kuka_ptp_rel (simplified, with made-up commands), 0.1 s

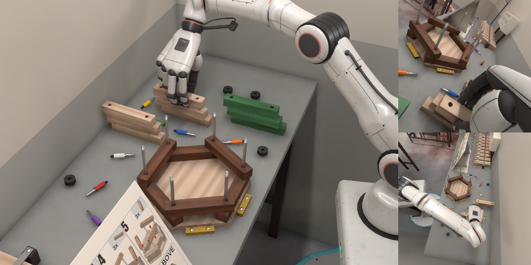R joints 38 48 53 -2 112 -148, 640 -297 80, 0 0 -100, 34 94 0, 27, tips 21 40 177, 34 87 178, 9 88 178, -14 57 93, -30 55 85. Torso joints 404. Base. Camera 424 879 969, 11 -75 -65, -99 -15 0

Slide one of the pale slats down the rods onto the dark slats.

GRIP(8.8)
SET_thumb({thumb_x 1.1, thumb_y 8.9, thumb_z -4.2})
SET_index({index_x -0.8, index_y -4.5, index_z -1.8})
SET_middle({middle_x -0.1, middle_y -4.3, middle_z -1.8})
